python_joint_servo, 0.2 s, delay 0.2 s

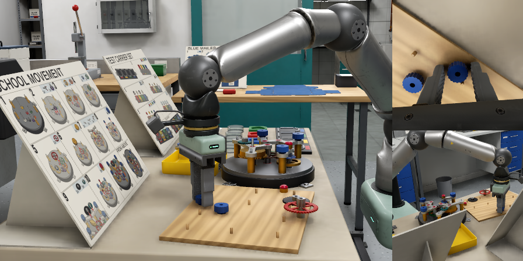R joints -47 43 -10 66 7 71 8, 516 425 23, 0 0 -100, 49 -87 0, 34. Torso joints 385. Base. Camera 411 1383 337, 12 -97 -19, -99 -12 -2
arm.servo_j([-0.820, 0.754, -0.169, 1.153, 0.123, 1.246, 0.140])
arm.gripper.move(0.034)
torso.move(0.385)
base.move(0.000, 0.000, 0.000)

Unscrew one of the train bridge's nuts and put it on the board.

arm.servo_j([-0.821, 0.745, -0.172, 1.133, 0.124, 1.276, 0.158])
